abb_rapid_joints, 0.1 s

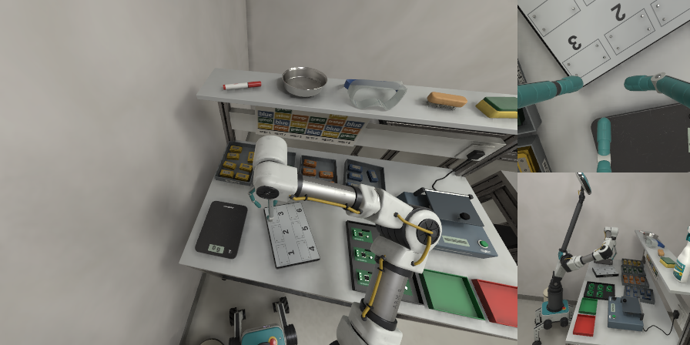R joints 143 33 -87 103 126 -105 -44, 561 -90 134, -3 -1 -100, -47 88 1, 50, tips 0 -32 200, 27 16 199, -27 16 199. Torso joints 141. Base. Camera 314 -18 736, 56 -9 -82, -16 -99 0
MoveAbsJ [143.0,33.3,-87.1,102.5,126.2,-105.2,-43.5], vmax, fine, tool0;
g_MoveTo 49.7;
Set_thumb [0.0,-31.5,199.6];
Set_index [26.8,15.8,199.4];
Set_middle [-26.8,15.9,199.4];
Set_torso [140.7];
Set_base [0.0,0.0,0.0];

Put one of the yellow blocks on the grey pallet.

MoveAbsJ [137.8,24.9,-89.6,89.1,118.4,-104.4,-64.6], vmax, fine, tool0;
g_MoveTo 49.5;
Set_thumb [0.0,-31.5,199.7];
Set_index [27.2,16.1,199.8];
Set_middle [-27.2,16.1,199.8];
